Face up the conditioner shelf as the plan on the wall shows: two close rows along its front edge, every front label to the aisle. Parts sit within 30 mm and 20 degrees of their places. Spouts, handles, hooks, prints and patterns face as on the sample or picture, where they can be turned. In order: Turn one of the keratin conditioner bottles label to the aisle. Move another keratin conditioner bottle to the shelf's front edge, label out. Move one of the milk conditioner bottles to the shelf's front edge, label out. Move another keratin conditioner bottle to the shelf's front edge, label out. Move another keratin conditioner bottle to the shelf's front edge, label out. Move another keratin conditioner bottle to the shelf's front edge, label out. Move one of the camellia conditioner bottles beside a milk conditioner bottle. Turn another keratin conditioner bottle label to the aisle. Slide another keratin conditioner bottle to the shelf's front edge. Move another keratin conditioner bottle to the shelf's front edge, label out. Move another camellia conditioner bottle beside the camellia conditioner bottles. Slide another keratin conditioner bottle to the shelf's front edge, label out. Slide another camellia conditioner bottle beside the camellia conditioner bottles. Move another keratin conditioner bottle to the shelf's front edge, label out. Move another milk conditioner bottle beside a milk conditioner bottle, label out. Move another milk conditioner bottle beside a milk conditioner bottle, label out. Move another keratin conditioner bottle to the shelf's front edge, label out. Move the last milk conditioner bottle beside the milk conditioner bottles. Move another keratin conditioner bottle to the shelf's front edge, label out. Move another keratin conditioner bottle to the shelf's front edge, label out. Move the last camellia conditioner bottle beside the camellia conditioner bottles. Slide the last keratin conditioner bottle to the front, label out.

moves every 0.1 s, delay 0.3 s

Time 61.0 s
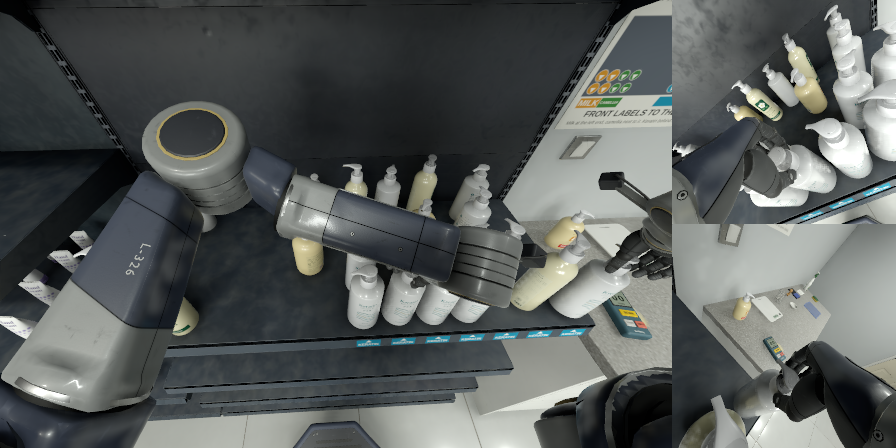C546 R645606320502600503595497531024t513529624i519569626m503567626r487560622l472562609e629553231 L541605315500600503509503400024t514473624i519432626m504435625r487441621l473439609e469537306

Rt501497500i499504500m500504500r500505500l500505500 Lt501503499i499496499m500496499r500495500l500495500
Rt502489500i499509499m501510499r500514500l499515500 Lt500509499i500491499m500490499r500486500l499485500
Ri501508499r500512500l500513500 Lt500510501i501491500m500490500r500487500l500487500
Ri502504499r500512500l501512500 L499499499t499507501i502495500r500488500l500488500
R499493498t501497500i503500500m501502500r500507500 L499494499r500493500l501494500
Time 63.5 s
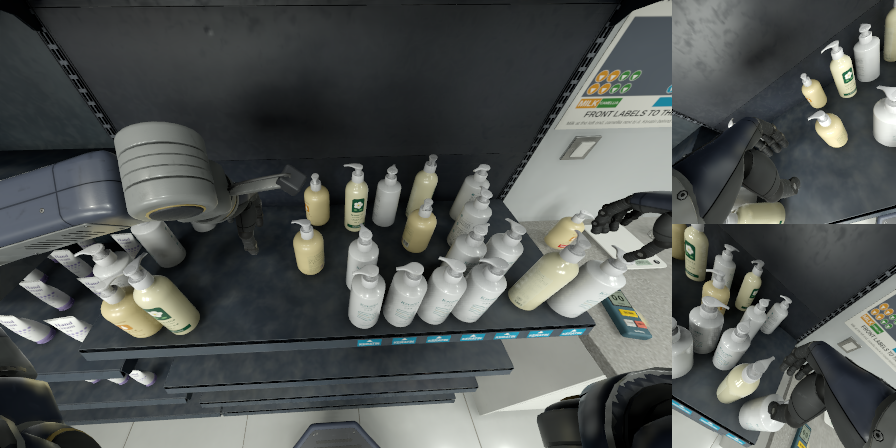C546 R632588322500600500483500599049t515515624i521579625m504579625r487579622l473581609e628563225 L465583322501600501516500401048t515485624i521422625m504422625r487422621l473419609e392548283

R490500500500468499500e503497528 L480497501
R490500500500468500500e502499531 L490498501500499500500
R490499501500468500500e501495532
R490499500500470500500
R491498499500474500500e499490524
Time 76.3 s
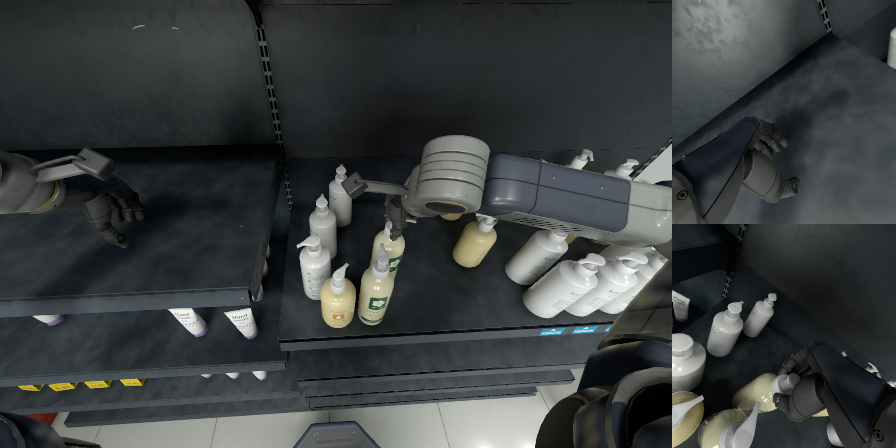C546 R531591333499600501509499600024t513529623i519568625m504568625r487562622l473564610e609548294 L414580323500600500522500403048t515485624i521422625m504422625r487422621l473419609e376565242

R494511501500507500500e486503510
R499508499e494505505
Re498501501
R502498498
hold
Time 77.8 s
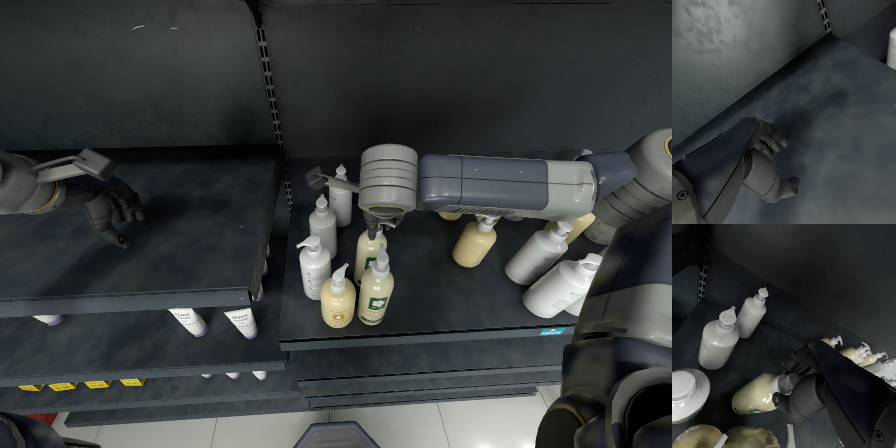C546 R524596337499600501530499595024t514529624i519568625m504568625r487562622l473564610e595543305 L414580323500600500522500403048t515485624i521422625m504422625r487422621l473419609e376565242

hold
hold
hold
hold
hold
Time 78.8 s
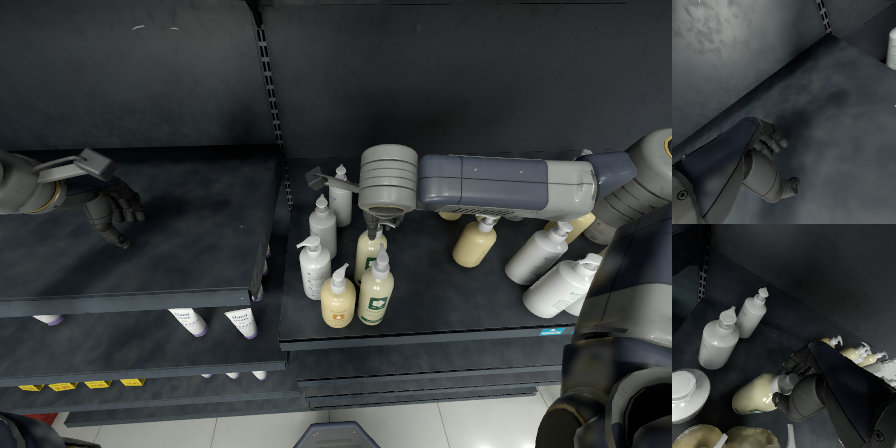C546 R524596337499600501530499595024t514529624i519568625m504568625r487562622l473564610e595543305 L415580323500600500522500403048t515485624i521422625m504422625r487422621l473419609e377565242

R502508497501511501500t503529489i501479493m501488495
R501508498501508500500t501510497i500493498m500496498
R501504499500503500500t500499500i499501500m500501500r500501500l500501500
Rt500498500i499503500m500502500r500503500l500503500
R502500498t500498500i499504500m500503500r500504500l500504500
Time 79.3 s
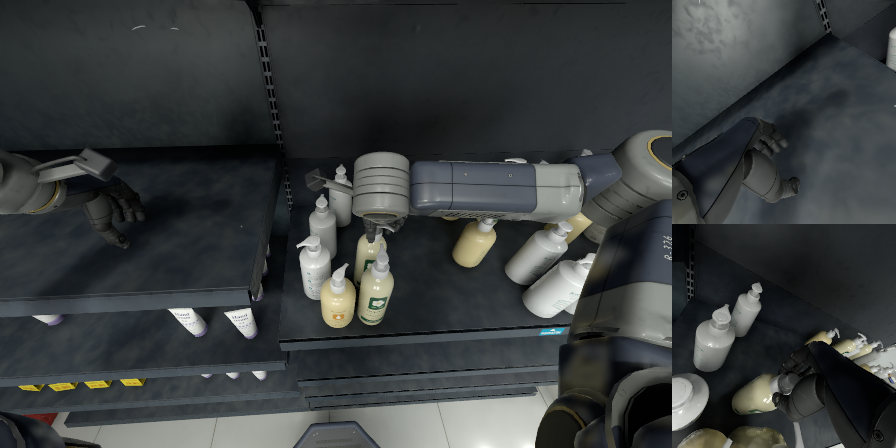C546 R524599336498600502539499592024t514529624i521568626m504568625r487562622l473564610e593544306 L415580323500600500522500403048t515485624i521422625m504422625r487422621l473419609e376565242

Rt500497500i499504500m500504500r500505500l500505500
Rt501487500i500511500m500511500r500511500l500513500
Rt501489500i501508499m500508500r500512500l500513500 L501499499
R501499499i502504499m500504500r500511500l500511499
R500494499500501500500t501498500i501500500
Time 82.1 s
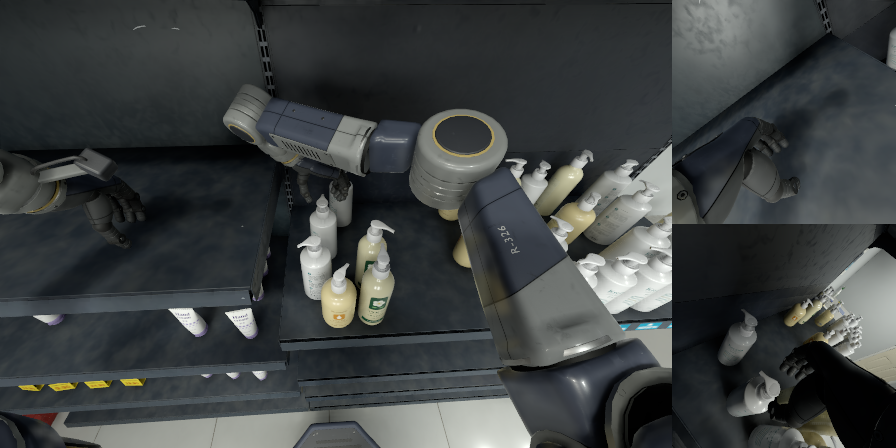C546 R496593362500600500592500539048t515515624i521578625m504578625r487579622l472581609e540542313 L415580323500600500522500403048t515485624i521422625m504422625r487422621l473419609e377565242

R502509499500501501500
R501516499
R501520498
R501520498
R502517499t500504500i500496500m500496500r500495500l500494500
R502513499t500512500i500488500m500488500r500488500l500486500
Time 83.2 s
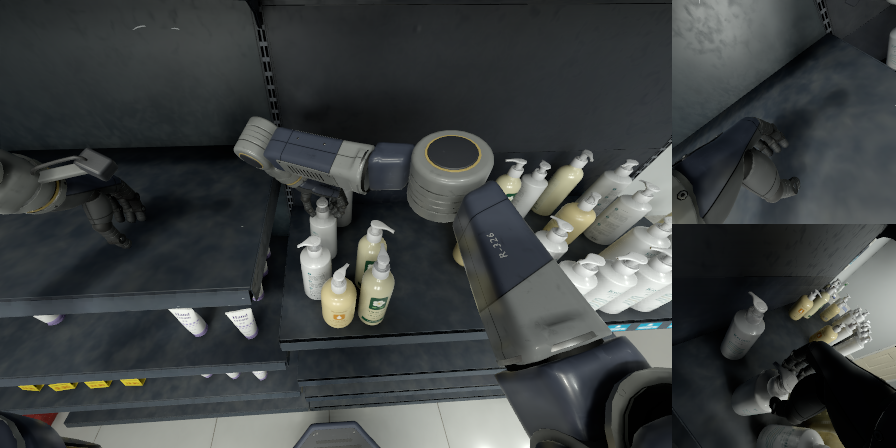C546 R496606362499600500592500539031t515523624i521569626m504569625r487569622l472570609e541549315 L415580323500600500522500403048t515485624i521422625m504422625r487422621l473419609e377565242

Rt503534488i499481494m501492497
Rt505544480i499475491m501488496
Rm501488495
R503499499t507542480i499472489m500486494r500498500l500498500
R506494500500499500500
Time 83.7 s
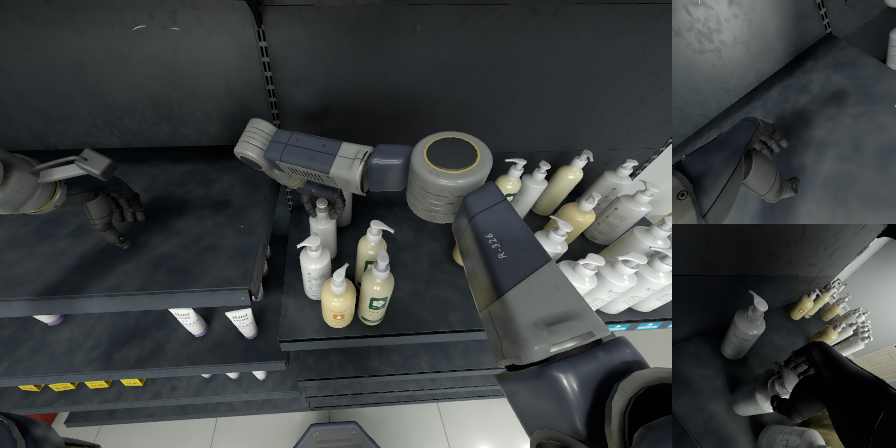C546 R496607362499600500592500539026t514525624i521567626m504566625r488561622l472563609e540549315 L415580323500600500522500403048t515485624i521422625m504422625r487422621l473419609e377565242

R511489500500498500500e508490500
R521488502501497500500m502487495
R532488503501496499500t502540480
R545492505501494499500
R555496507501492500500e553490498
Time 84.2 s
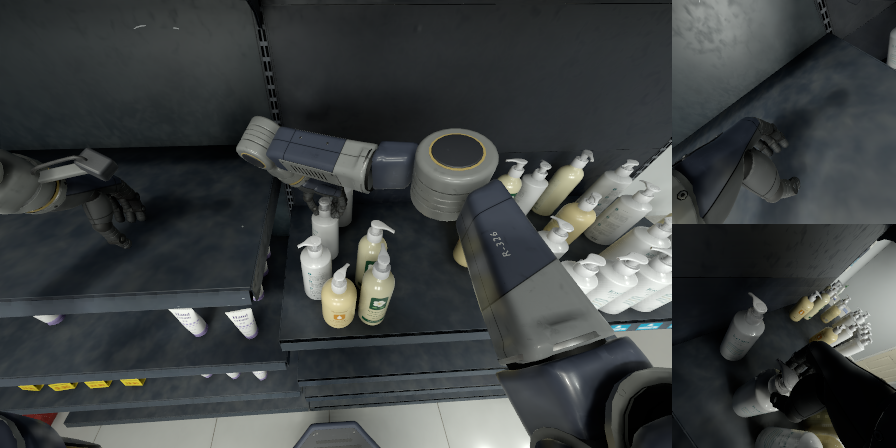C546 R498605362500600500592500540024t518527624i517568626m502565625r488559622l472561609e543547315 L415580323500600500522500403048t515485624i521422625m504422625r487422621l473419609e377565242

R560497508501492500500t499540481i503470489e556489493
R560497508500492500500e553491489
R559498508500491500500e551492485
R559498508500491500500t499539482e549495482
R559497508500492500500e546497479
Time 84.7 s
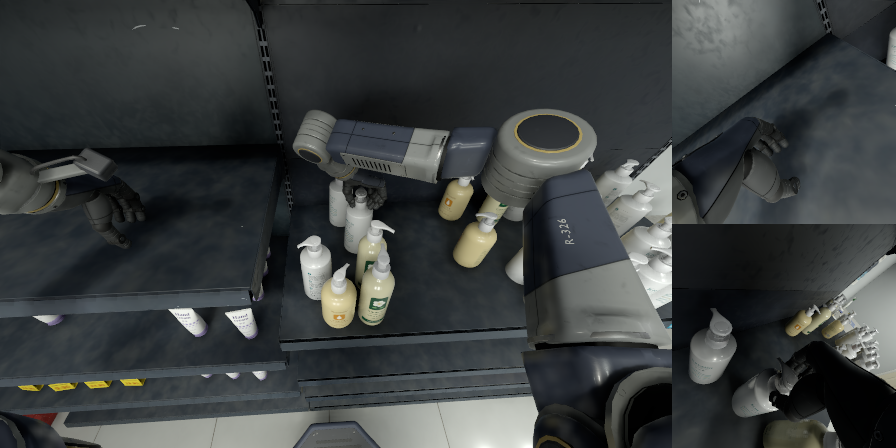C546 R523603366501600502586498551024t519528624i517569626m503565625r488559622l472561609e568542314 L415580322500600500522500403048t515485624i521422625m504422625r487422621l473419609e377565242

R559497508500492500500t499537483i502471489e542498477
R559498507501491500500e543508475
R559498507501491500500t501536484i501473490e542521475
R560498506500492500500i497475491e538522473
R559498505500492500500t509533486i495477491e531514473
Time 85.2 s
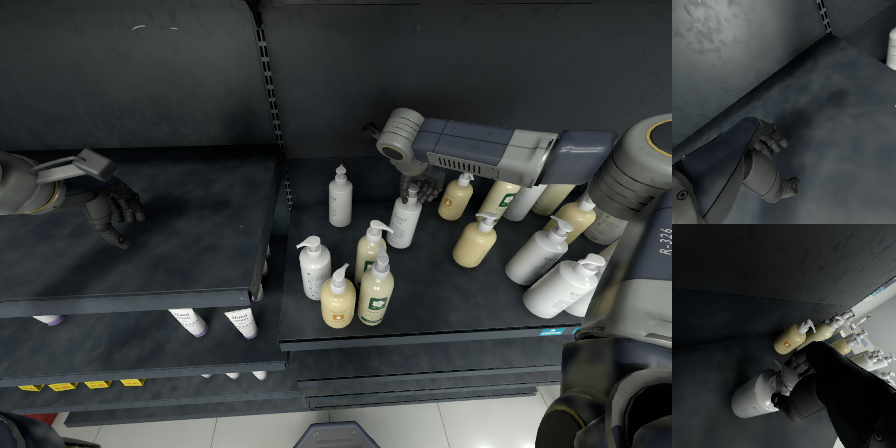C546 R555603371500600501576499564024t515528624i520568626m504566626r488559622l472561609e595539303 L415580322500600500522500403048t515485624i521422625m504422625r487422621l473419609e376566242

R553498503501492500500t512532487i495478492e524507475
R545498501501493499500t512531488i496478492e519505477
R537497498500495499500t511532488m500486495e513504483
R530497497500496500500m500487495e511503484
R528497495501496500500t507532487m501489495e511503483
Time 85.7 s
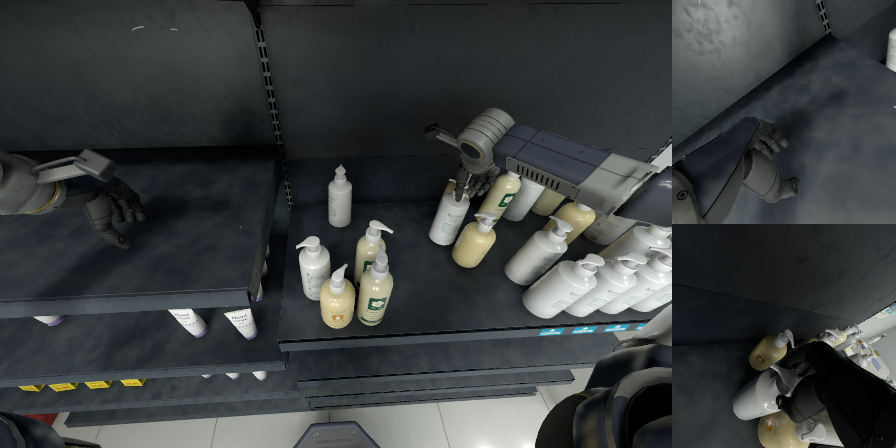C546 R587603375500600502565499576023t508528623i524567626m504567626r488559622l472561609e614547288 L414580323500600500522500403048t515485624i521422625m504422625r487422621l473419609e376566242

R530498493501495500500t506532487m502491496e511504482
R537498490500494500500e512505479
R545497486500493500500e513507475
R551497482500493500500t504534486i498476491m501490496e513508471
R554498478500492500500e512511470
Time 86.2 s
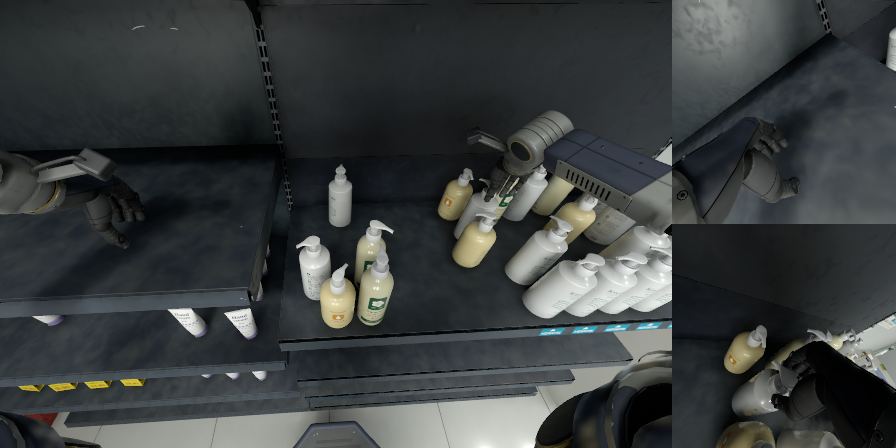C546 R606603374500600502557498582024t515527624i522567626m503564625r488559622l472561609e622549277 L415580323500600500522500403048t515485624i521422625m504422625r487422621l473419609e376565242

R551497478501492500500e510511472
R547497478501492500500e507510476
R544498477500492500500e505510480
R544498475500492500500e504511482 Le500499502
R546497472500492499500e503512484
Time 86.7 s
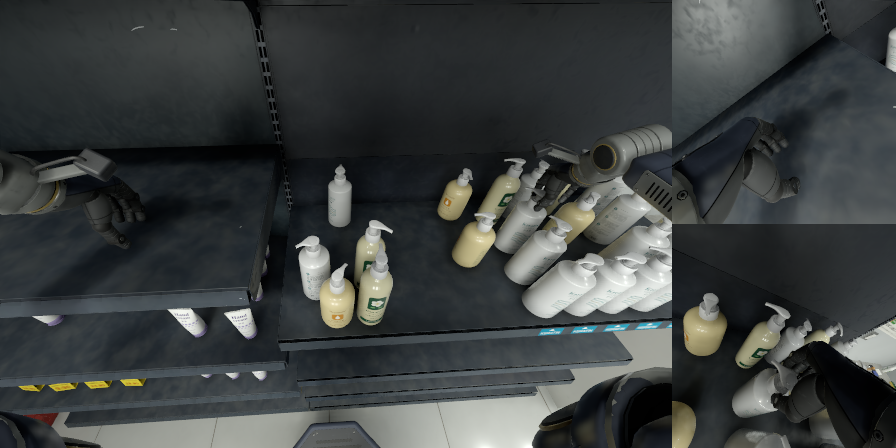C546 R633604365499600502545498589024t515527624i523568626m504564625r488559622l472561609e628555261 L414580323500600500522500403048t515485624i521422625m504422625r487422621l473419609e376566242

R547497470500492499500e502511487
R542497472500492500500e501508494
R535498476500494500500e500507498
R523499484500496499500e500505502
R512498490500497499500e500501502
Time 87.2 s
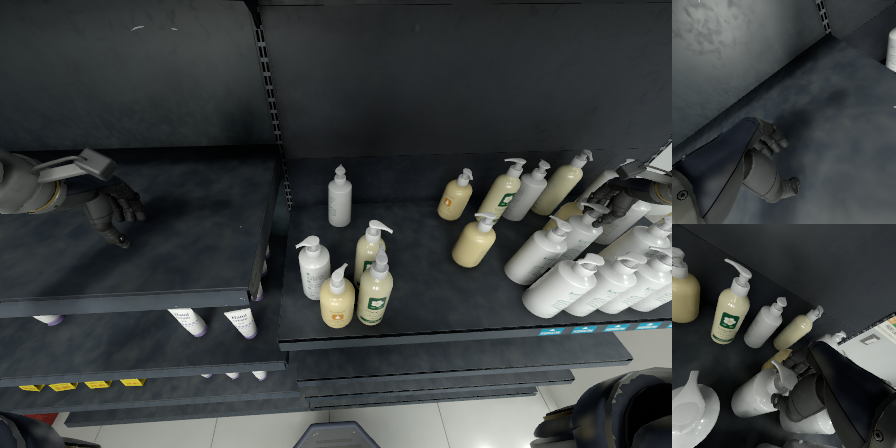C546 R659604352499600502531498595024t515527624i523568626m504564625r488559622l472561609e630561251 L414580323500600500522500403048t515485624i521422625m504422625r487422621l473419609e376565242

R503498495e500499501
Re500500501
R498496498
Rt505534486i497475490
hold
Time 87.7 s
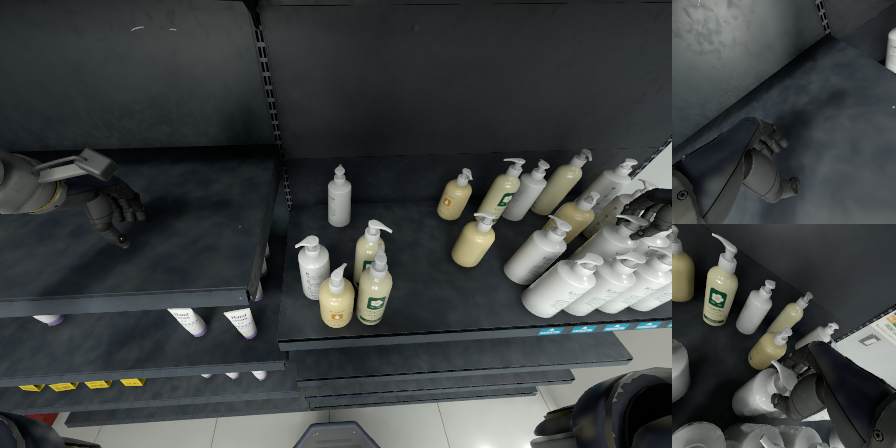C546 R671605344499600502524498597024t515527624i523568626m504564625r488559622l472561609e630563250 L414580323500600500522500403048t515485624i521422625m504422625r487422621l473419609e375565242

hold
R497497499
R496496499t503536485i500474490
hold
hold
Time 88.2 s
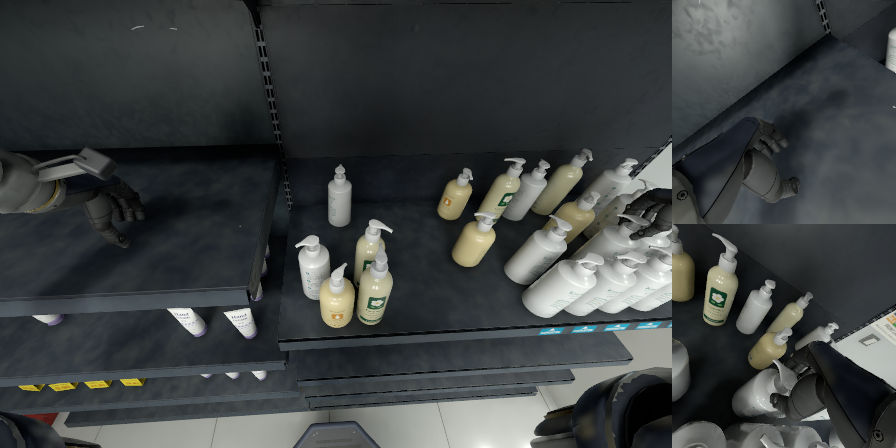C546 R671604344499600502524498597024t517527624i520568626m503564625r488559622l472561609e630563250 L414580323500600500522500403048t515485624i521422625m504422625r487422621l473419609e376565242

Rt501536485
hold
hold
R499498499501496500500t500535485
R499499499501492500500
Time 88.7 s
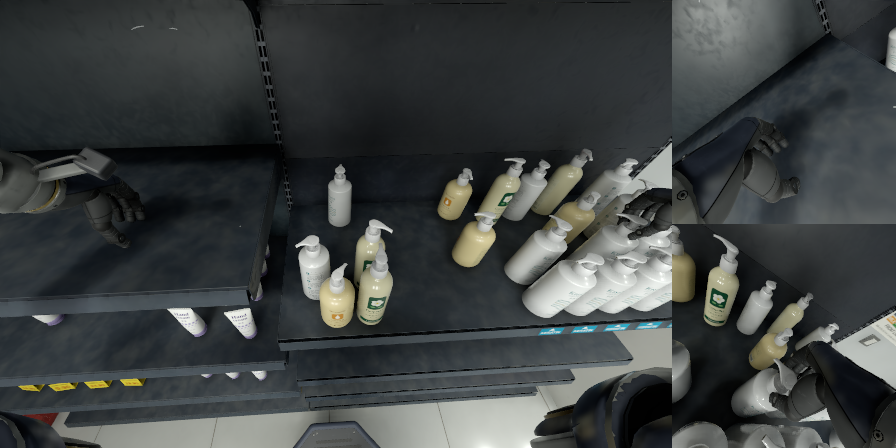C546 R671604344499600502524498597024t518527624i520568626m503564625r488559622l472561609e630563250 L414580323500600500522500403048t515485624i521422625m504422625r487422621l473419609e376565242

R500500499501490500500
R500502500501491501500t499527490i500480493m501492497
R499503499501495501500t500510498i500493499m500497499
R498501498501498500500t501499500i500501500m500501500r500501500l500501500
Rt501498500i499502500m500502500r500503500l500503500
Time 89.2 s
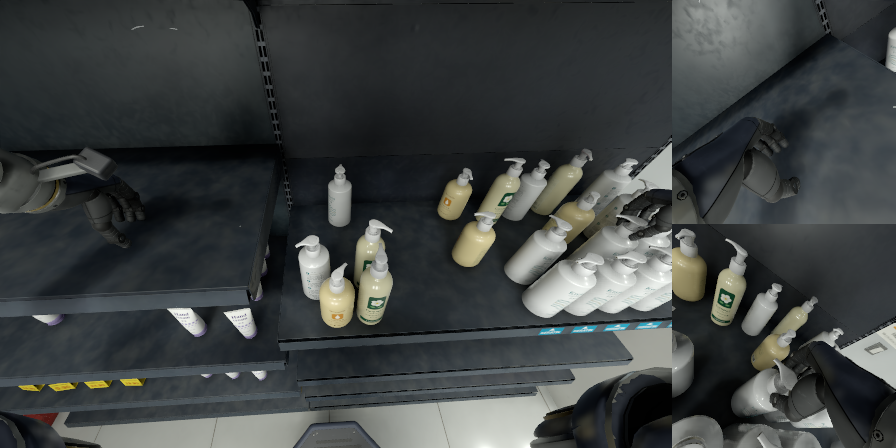C546 R671605344499600503514497599024t517527624i520568626m503564625r488559622l472561609e630565252 L414580323500600500522500403048t515485624i521422625m504422625r487422621l473419609e376565242

R498500498t501497500i499503500m500503500r500504500l500504500
Rt500496500i499503500m500504500r500505500l500505500
Rt499489500i500510499m501512499r500513500l499515500
Rt498491500i501508499m501512499r500511500l500513500
R499498498i501505499m501508500r500511500l501511500
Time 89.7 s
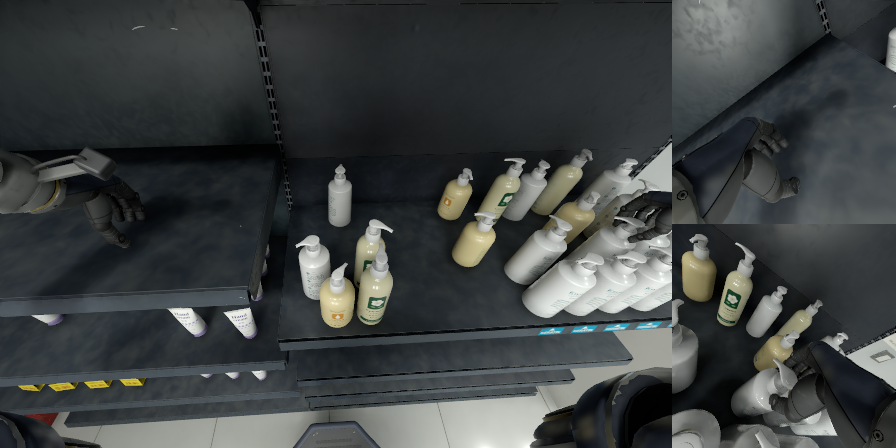C546 R672606345498600504509496599030t518524624i520571626m503567626r488562622l472564609e630566253 L414580323500600500522500403048t515485624i521422625m504422625r487422621l473419609e376565243

R499491498499500500500r500507500l501505500
R499483499499500499500t499500500i501499500e501486504
R497474501499500499500l500502500
R493469502499500499500
R484475508498499499500
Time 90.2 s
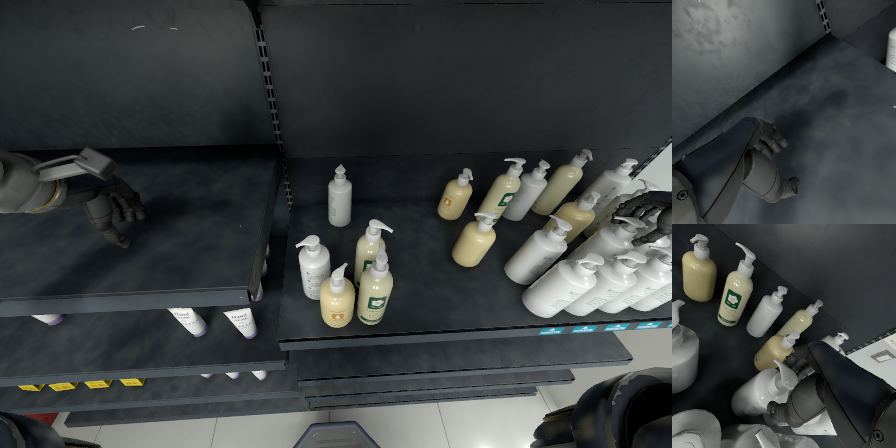C546 R672605345498600503509497600049t516515624i520579625m504579625r488576622l472579609e630566254 L414580323500600500522500403048t515485624i521422625m504422625r487422621l473419609e376565243

R473484515
R461491522499498499500e499491507
R452493528500497499500
R446494531500497500500
R445494531500497501500
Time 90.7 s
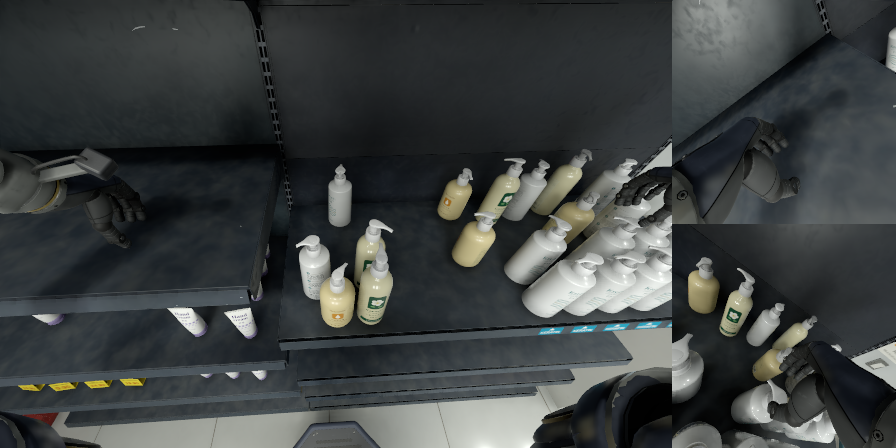C546 R665593349500600500508500600049t515515624i521579625m504579625r488578622l472581609e630558256 L414580323500600500522500403048t515485624i521422625m504422625r487422621l473419609e376565243

R446493531501497500500e493490522
R446493531501497500500
R446493531500497500500
R446493532500497500500
R447494531500497500500e483492533
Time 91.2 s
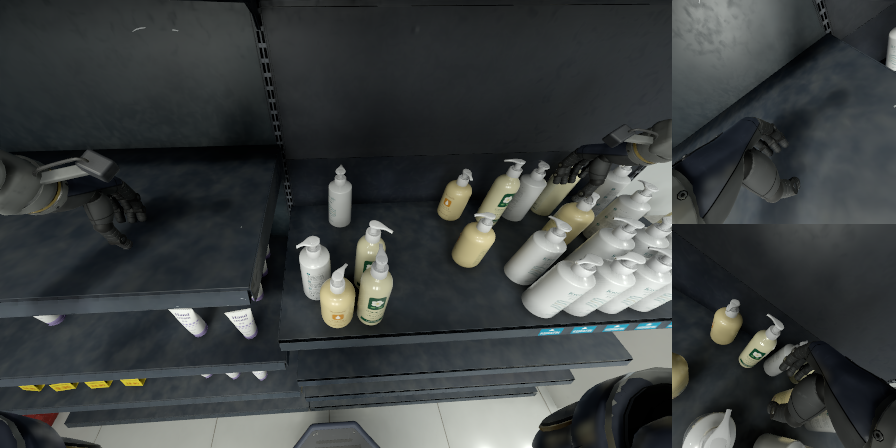C546 R637590366500600500503500600048t515515624i521579625m504579625r488578622l472581609e627554264 L414580323500600500522500403048t515485624i521422625m504422625r487422621l473419609e376565242

R448494530e480490534
R452494527501498500500e479493533
R459495523501497500500e480497527
R472496516e484497520
R483497508
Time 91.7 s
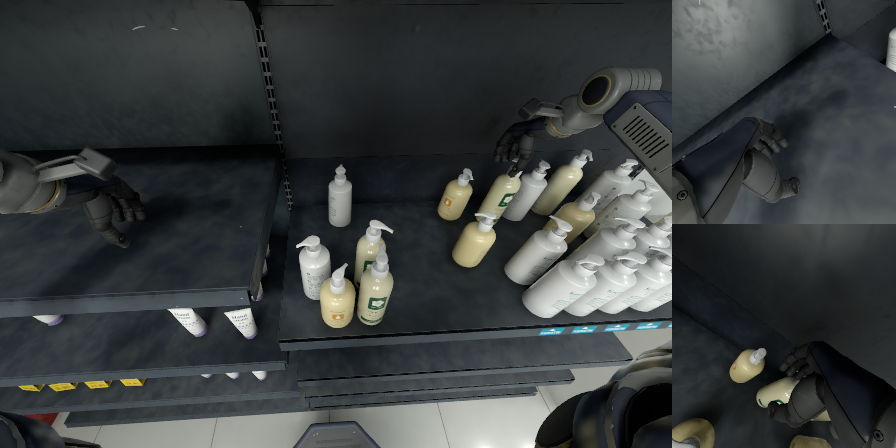C546 R607587384500600500498500600048t515515624i521579625m504579625r488578622l472581609e619549282 L415580323500600500522500403048t515485624i521422625m504422625r487422621l473419609e376565242

R493498502
hold
hold
hold
hold
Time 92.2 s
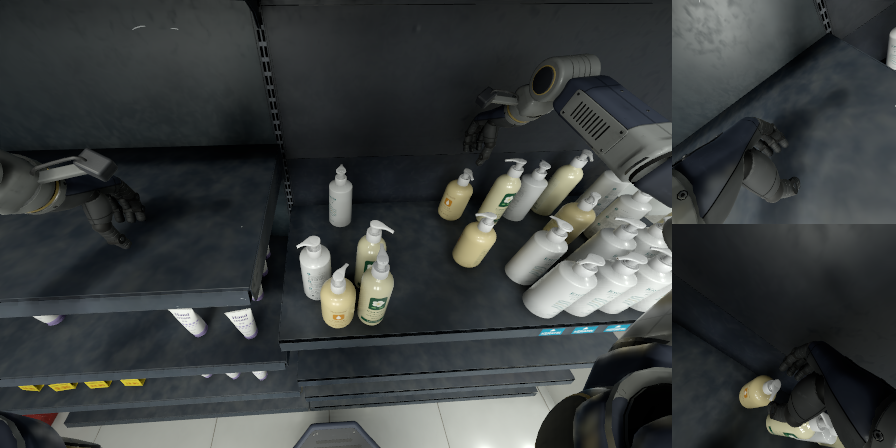C546 R593585392500600500495500600048t515515624i521579625m504579625r488579622l472581609e613548290 L415580323500600500522500403048t515485624i521422625m504422625r487422621l473419609e376565242

hold
R500500499
R501500499
hold
hold
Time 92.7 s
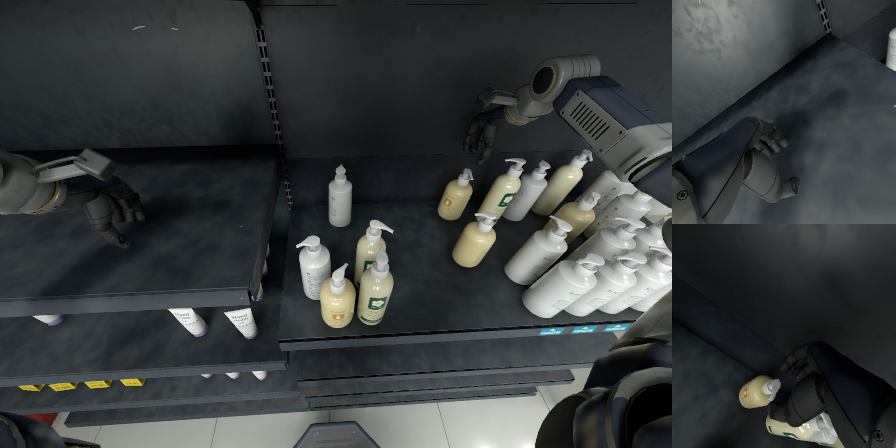C546 R593585393500600501495499600048t515515624i521579625m504579625r488579622l472581609e612548291 L415580323500600500522500403048t515485624i521422625m504422625r487422621l473419609e376565242

hold
hold
Re498512506
Re498518507
Re497518507
hold
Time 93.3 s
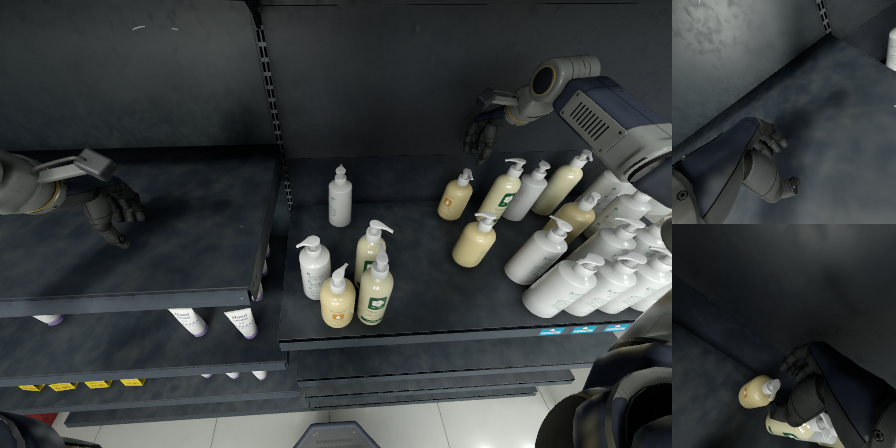C546 R594586393500600501495499600048t515515624i521579625m504579625r488579622l472581609e612548291 L415580323500600500522500403048t515485624i521422625m504422625r487422621l473419609e376565242

hold
hold
hold
B500499500
B500492500
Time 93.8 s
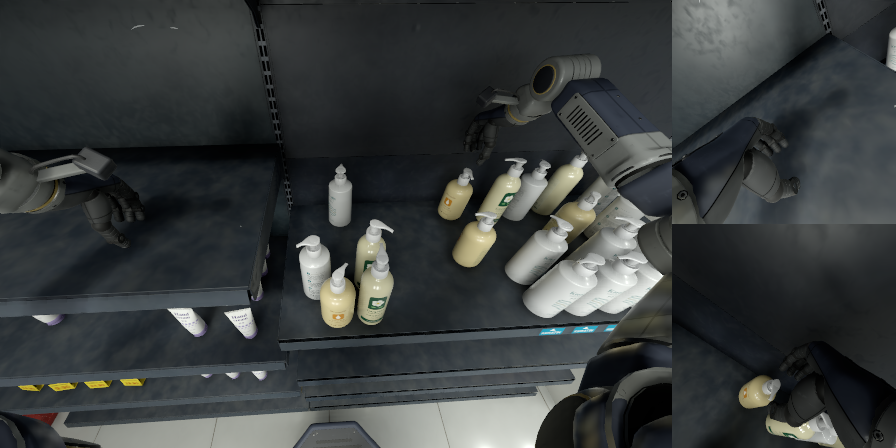C546 R594585393500600500495500600048t515515624i521579625m504579625r488579622l472581609e612554292 L415580323500600500522500403048t515485624i521422625m504422625r487422621l473419609e376565242

B500479500
B500465500
B499455500
B499450500
B500450500
B500455500
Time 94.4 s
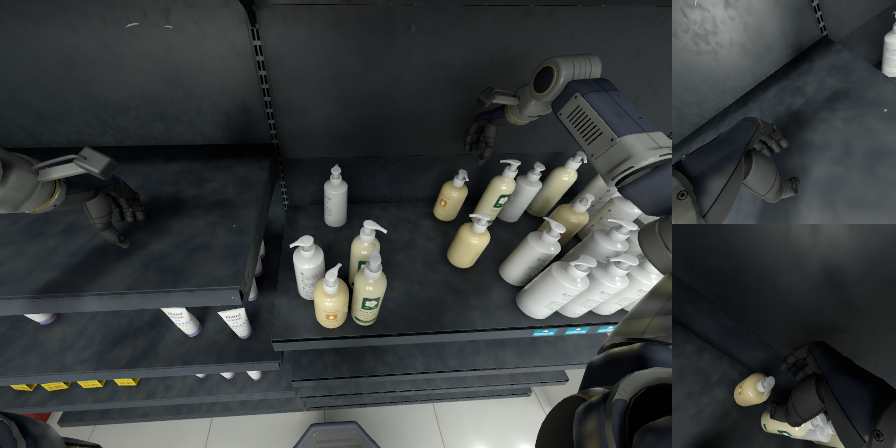C546 R595584393501600501495500600048t515515624i521579625m504579625r488579622l472581609e616554292 L416580323501600500523500403048t515485624i521422625m504422625r487422621l473419609e380565243

R492498499500499500500 B499464501
B500477501
B500491500
hold
hold
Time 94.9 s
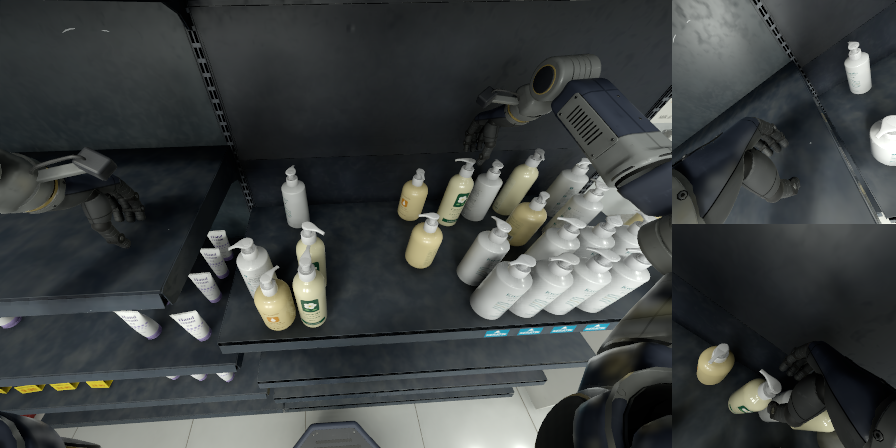C546 R593586393499600500495500600048t515515624i521579625m504579625r488579622l472581609e609554292 L414579323499600500522500403048t515485624i521422625m504422625r487422621l473419609e373565242

hold
hold
hold
hold
hold
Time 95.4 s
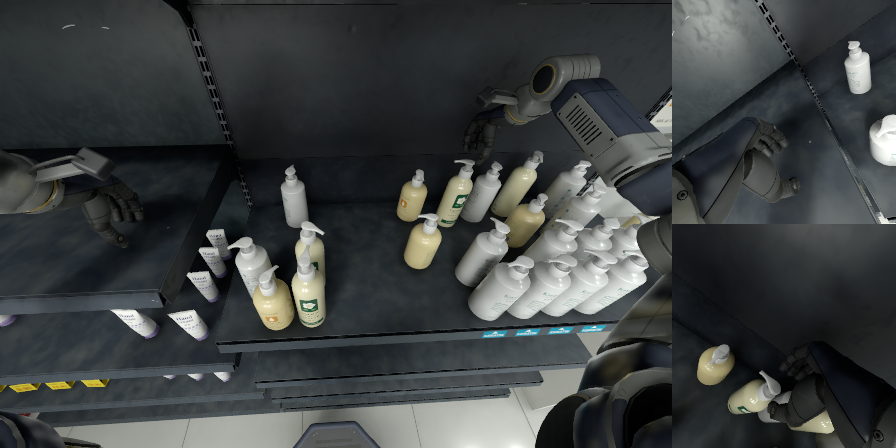C546 R594585393500600500494500600048t515515624i521579625m504579625r488579622l472581609e614554293 L415580323501600500523500403048t515485624i521422625m504422625r487422621l473419609e378565242

hold
hold
R496503499
R496509500
R497516500
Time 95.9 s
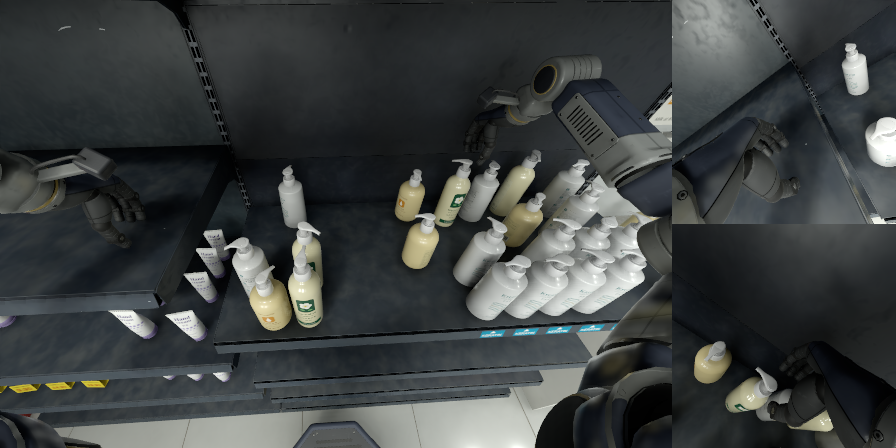C546 R594586393500600500494500600048t515515624i521579625m504579625r488579622l472581609e611554292 L414580323500600500522500403048t515485624i521422625m504422625r487422621l473419609e376565242

R498521500
R499520499
R500517499t500504500i500496500m500495500r500495500l500495500
R500513498t500512500i500488500m500488500r500488500l500488500
R500509498i500488500m500488500r500488500l500488500
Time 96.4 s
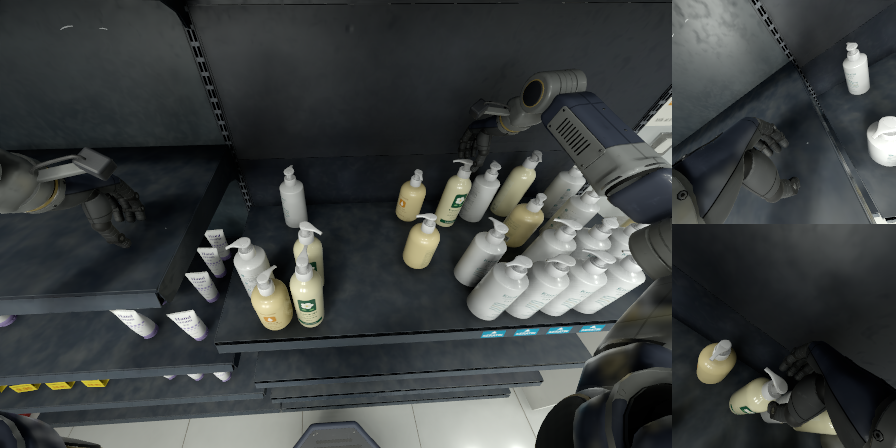C546 R592592393500600500494500600048t515515624i521579625m504579625r488579622l472581609e612558293 L415580323500600500522500403048t515485624i521422625m504422625r487422621l473419609e376565242

R500504498t500511500i500487500m500487500r500487499l500488500
Rt500510500i500494500m500497500r500494499l500495500
Rt500506499i499496499m500497499r500496500l500495500
Rt502524492i499488496m500493497
Rt504538482i499479491m501487494
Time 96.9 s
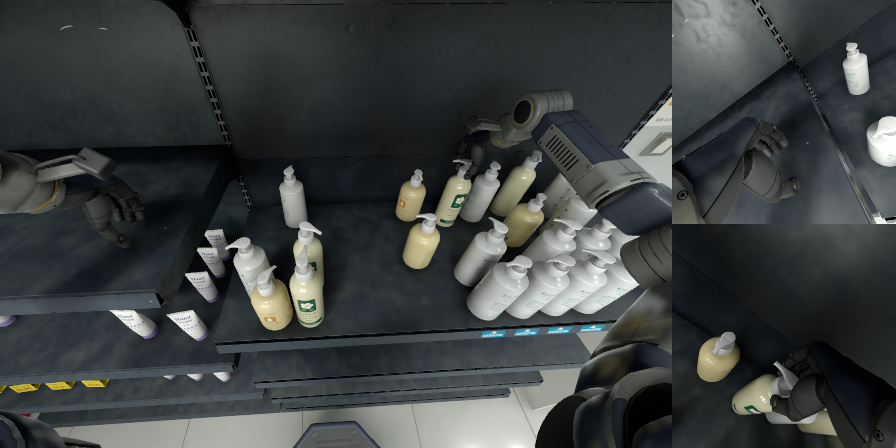C546 R592599393500600501494499600028t515525625i521567626m504568626r488566622l472568609e613562292 L415580323500600500522500403048t515485624i521422625m504422625r487422621l473419609e376565242

Rt505539481i499478491
Rt503532487i499480493m501485495r500498500l500498500
R500499499t502529489i498481494r500497500l500497500
R497494497
R493490494e501493500
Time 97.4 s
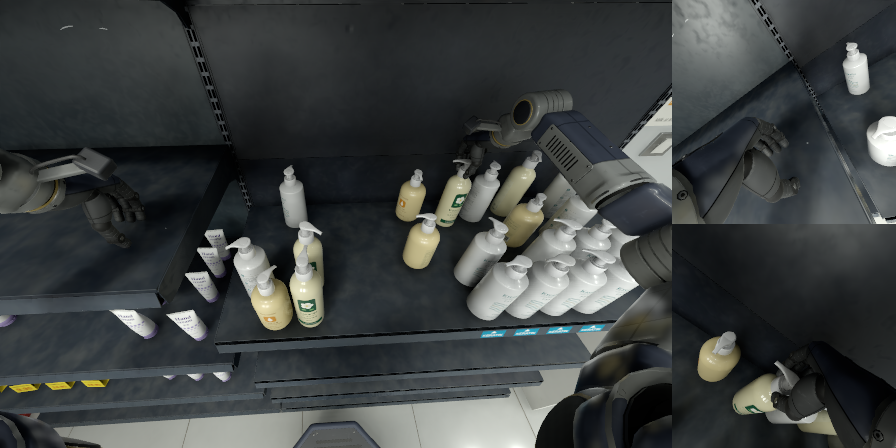C546 R592599393500600500494500600023t516529624i522565625m504569626r488562622l472563609e613562292 L415580323500600500522500403048t515485624i521422625m504422625r487422621l473419609e376565242

R483488487t502531487e504491495
R474489480501501501500t503534485i499479492e506492493
R468490476502501501500t503536483i499478491m501484493
R465493476t504537483i499477491m501483493
R468496481501501500500t503536484
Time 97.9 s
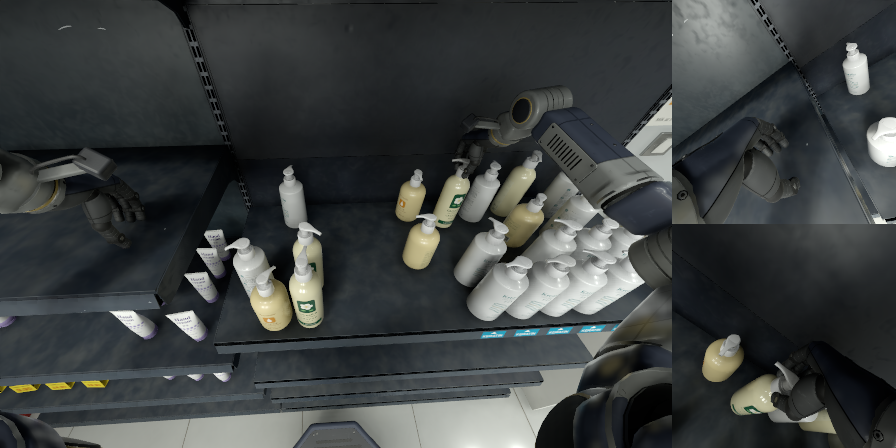C546 R588597390500600500494500600023t516528624i521565626m503568626r488559622l472561609e613560290 L414580323500600500522500403048t515485624i521422625m504422625r487422621l473419609e376565241

R472498485t503535484i498478492
R472498487t503535485i498479492e496495505
R471498487499501500500t503534485i498480492e495493506
R468497485t503533486m502484493e493493508
R466497484500501500500t503532487i498481493e491494510
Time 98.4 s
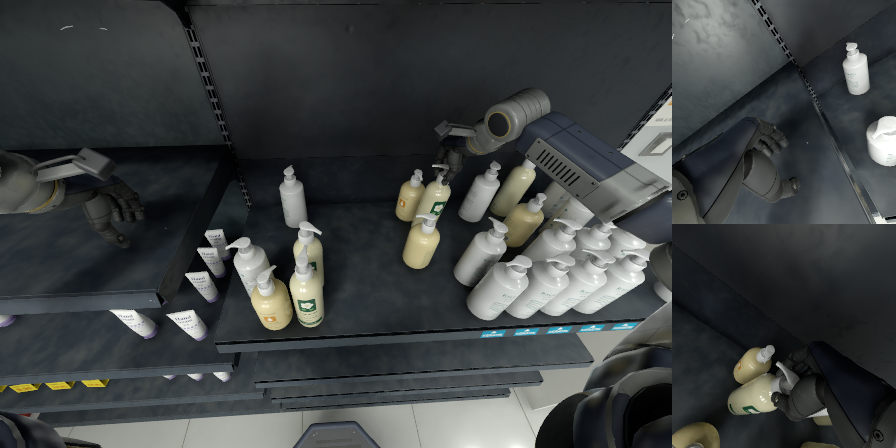C546 R571595381499600503496497600022t515529624i522564625m503568626r488559622l472560609e616559288 L415580323500600500522500403048t515485624i521422625m504422625r487422621l473419609e376565242

R468497485e491495510
R473497486t503532487e492495509
R475498486
R476498484500501501500
R472498479
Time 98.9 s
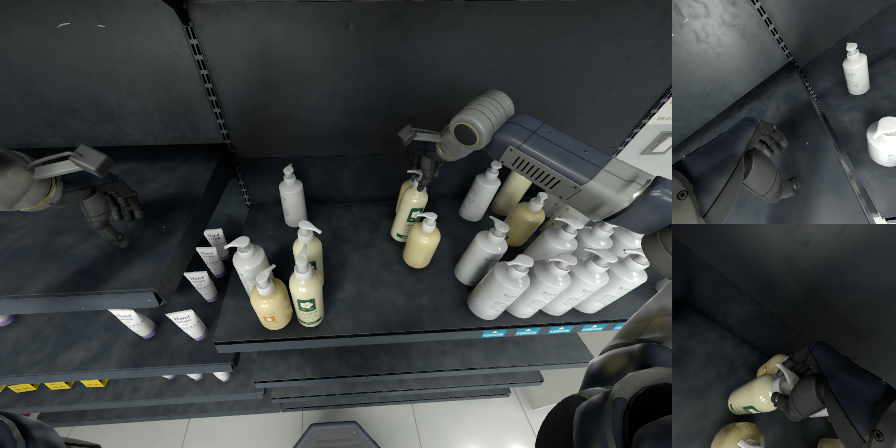C546 R554594373499600502498498600023t515528624i522564625m504568626r488559622l472560609e612555292 L415579323500600500522500403048t515485624i521422625m504422625r487422621l473419609e376564242

R466497473500501500500e487493512
R460497466e482490515
R456498461500501500500e479490517
R455498459500502500500e473491520
R457498459e468491521
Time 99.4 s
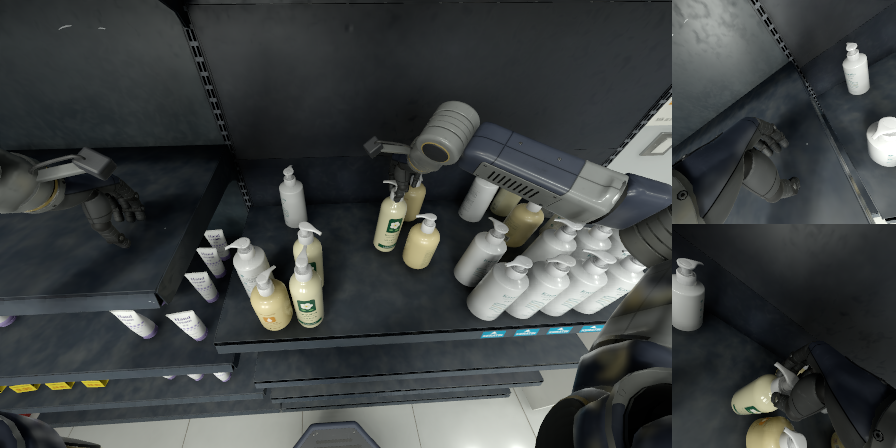C546 R538595363499600502499498600023t515528624i522564625m504568626r488559622l472560609e607553296 L415580323500600500522500403048t515485624i521422625m504422625r487422621l473419609e376565242

R463498463499501500500e469494519
R470499469499501500500e471495516
R479499478e478496511
R489500487e486498506
R496499493e494500503
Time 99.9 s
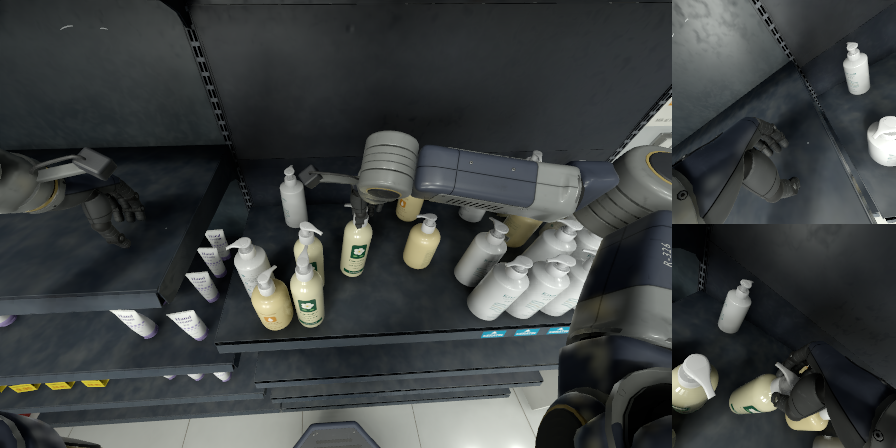C546 R515595343499600502502498600023t515528624i522564625m504568626r488559622l472560609e594549307 L415580323500600500522500403048t515485624i521422625m504422625r487422621l473419609e377565242

Re498501501
hold
hold
hold
hold
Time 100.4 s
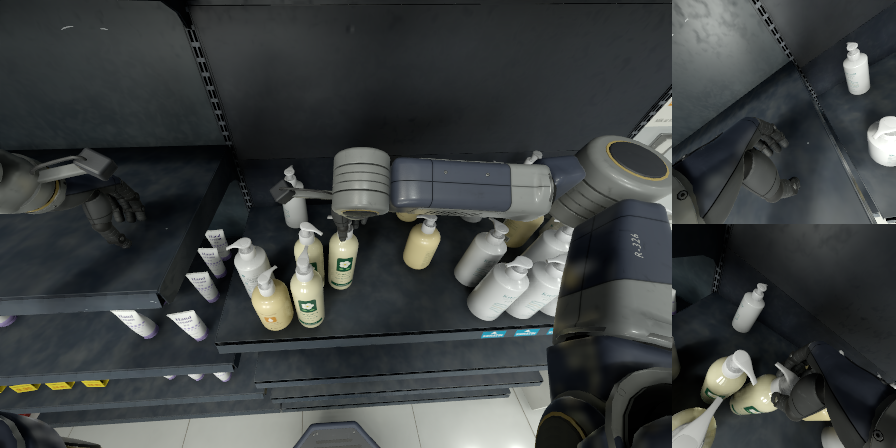C546 R508596336499600502502498600023t515528624i522564625m504568626r488559622l472560609e587548310 L415580323500600500522500403048t515485624i521422625m504422625r487422621l473419609e377565242

hold
R502498498
hold
hold
hold
